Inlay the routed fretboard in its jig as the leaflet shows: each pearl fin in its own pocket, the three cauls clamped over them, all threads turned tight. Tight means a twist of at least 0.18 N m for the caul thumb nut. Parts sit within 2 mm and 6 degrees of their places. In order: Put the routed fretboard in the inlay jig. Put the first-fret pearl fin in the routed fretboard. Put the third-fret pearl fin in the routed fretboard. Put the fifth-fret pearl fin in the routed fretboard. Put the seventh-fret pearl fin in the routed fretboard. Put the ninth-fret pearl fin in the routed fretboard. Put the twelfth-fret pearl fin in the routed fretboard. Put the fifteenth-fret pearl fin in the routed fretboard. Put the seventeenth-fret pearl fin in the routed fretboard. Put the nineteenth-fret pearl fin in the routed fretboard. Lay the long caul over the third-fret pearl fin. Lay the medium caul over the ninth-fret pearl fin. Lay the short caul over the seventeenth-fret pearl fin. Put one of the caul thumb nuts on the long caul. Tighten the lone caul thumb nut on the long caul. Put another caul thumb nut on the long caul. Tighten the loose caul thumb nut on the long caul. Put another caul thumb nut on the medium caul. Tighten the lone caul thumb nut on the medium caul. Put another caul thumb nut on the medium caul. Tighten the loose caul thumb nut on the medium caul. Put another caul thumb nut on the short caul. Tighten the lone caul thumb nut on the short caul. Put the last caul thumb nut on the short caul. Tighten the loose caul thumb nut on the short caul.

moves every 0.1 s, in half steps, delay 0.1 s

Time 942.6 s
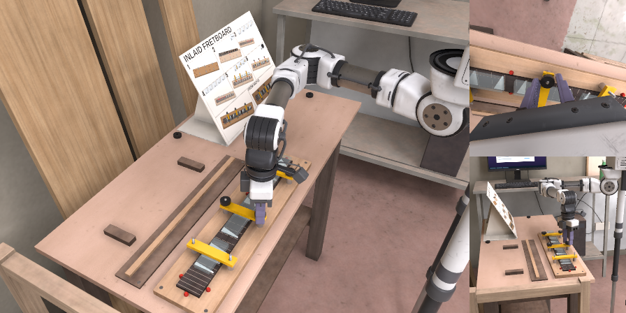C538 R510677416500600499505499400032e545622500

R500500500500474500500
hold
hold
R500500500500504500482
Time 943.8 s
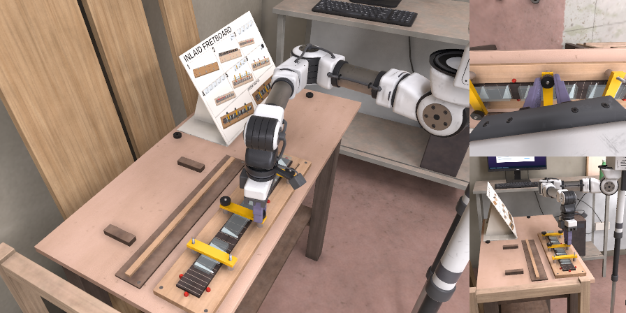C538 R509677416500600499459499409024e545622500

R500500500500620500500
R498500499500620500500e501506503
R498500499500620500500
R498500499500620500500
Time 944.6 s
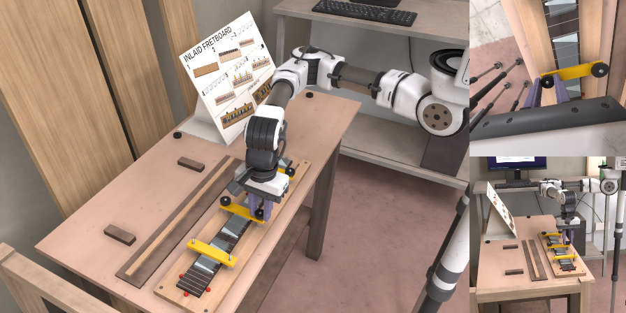C538 R510677416500600500420500561024e545623500

R498500499500620500500
R498500499500620500500
R498500499499620502500e499508497
R498500499499620502500
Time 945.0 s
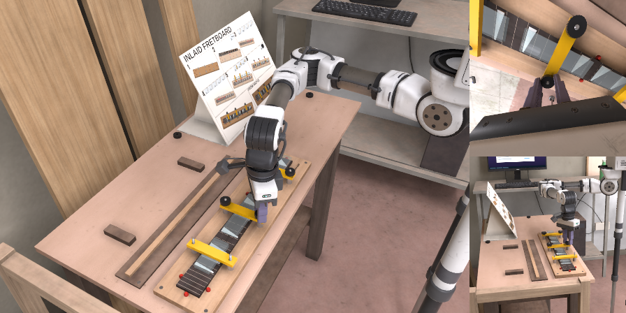C538 R510677416500600500498500600024e544623500

R498500499497620501500
R498500499498620499500
R498500499500622500500e501506503
R497500501500622500500
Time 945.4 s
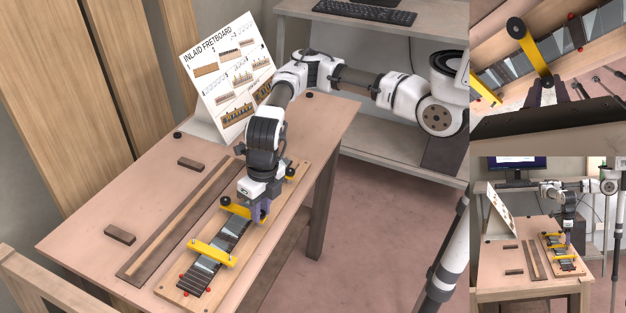C538 R510677416500600499577500564024e545625500

R497500501500612500500
R497500501500570500500
R498500499500526500500
hold
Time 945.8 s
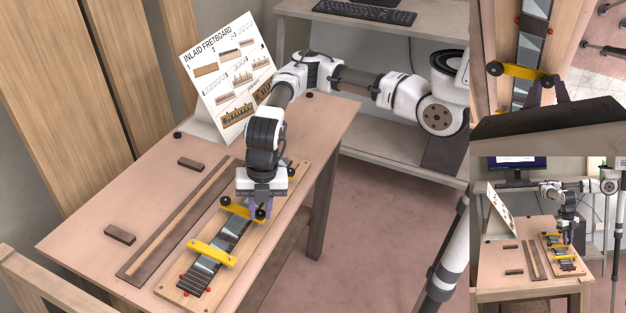C538 R510677416500600499600500495024e545625500

hold
R497500501500498500510
R497500501500498500508
hold
hold
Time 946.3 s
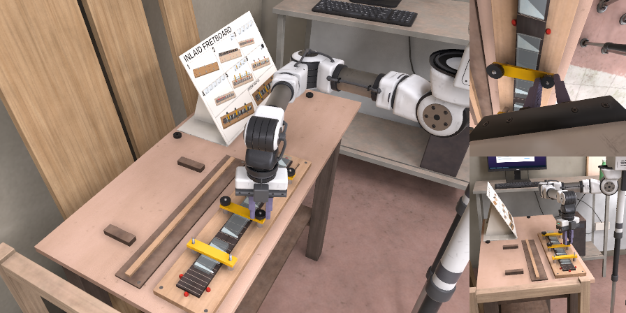C538 R510677416500600499600500493025e545625500

R502500501500492500500
R503500499500454500500
R500500500500410500500e499502497
R500500500500390500500
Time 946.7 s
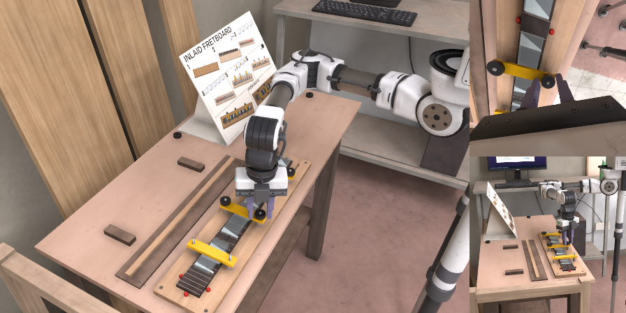C538 R509677416500600499600500507032e545625500

R500500500500388500500
R500500500502388501500
R500500500500386500500e500498500
R500500500500386500500
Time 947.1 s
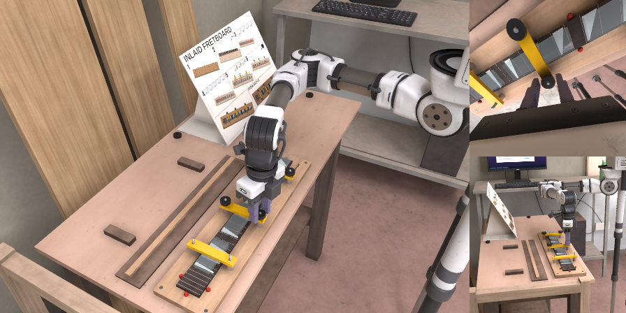C538 R509677416500600500562500578032e544624500

R500500500500388500500
R500500500500388500500
R500498500500386500500e500500500
R500498500499386502500
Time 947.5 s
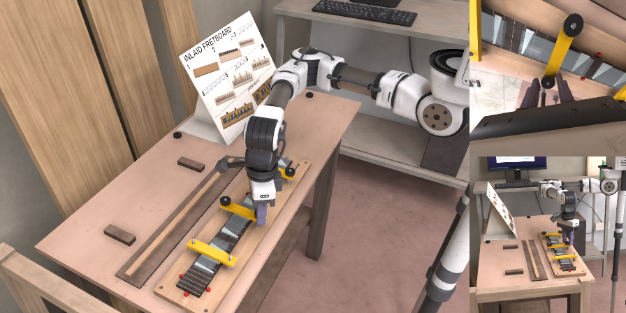C538 R509677416500600499483501598032e544623500

R500500500499386502500
R499500502502388501500
R500500500502388501500e500502500
R500500500500386500500
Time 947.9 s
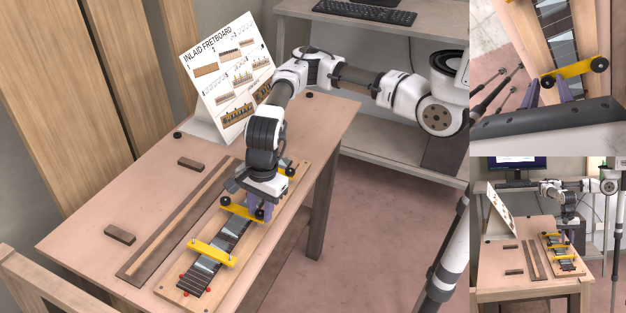C538 R509677416500600499415500552032e545623500

R500502500500386500500
R500502500500388500500
R500500500500394500500e500500500
R500498500500434500500
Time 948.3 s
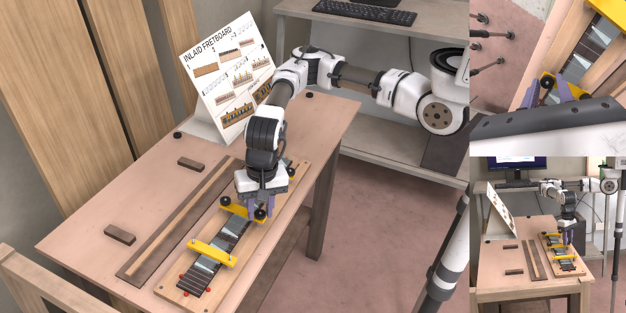C538 R509677416500600499404500470032e545622500

R500498500500476500500
hold
hold
R500502500500500500482
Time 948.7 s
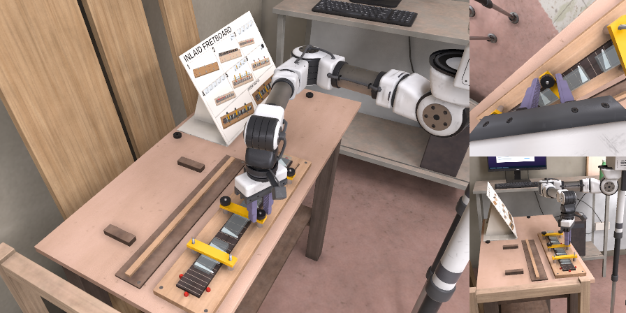C538 R509677416500600499418499443032e545623500

hold
hold
hold
hold
